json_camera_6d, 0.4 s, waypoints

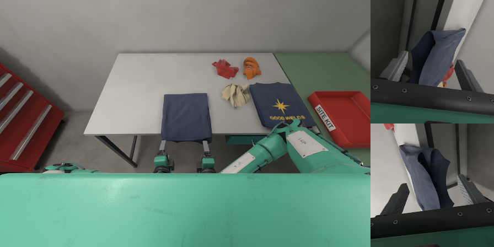R 93 132 662, 0 -57 82, 0 82 57, 86. L -93 128 650, -1 -51 86, -12 -85 -51, 84. Base. Head 0 58. Camera 1455, 0 -53 -85
{"right": {"position": [0.093, 0.132, 0.662], "rotation": [1.000, -0.001, 0.001, 0.000, 0.821, 0.571], "gripper": 0.086}, "left": {"position": [-0.093, 0.128, 0.650], "rotation": [-0.993, 0.108, 0.049, -0.118, -0.852, -0.510], "gripper": 0.084}, "base": [0.000, 0.000, 0.000], "head": [0.001, 1.011]}

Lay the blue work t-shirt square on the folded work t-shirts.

{"right": {"position": [0.093, 0.137, 0.670], "rotation": [1.000, -0.005, 0.005, 0.001, 0.767, 0.642], "gripper": 0.086}, "left": {"position": [-0.093, 0.143, 0.665], "rotation": [-1.000, 0.008, 0.012, -0.014, -0.766, -0.642], "gripper": 0.084}, "base": [0.000, 0.000, 0.000], "head": [0.001, 1.011]}
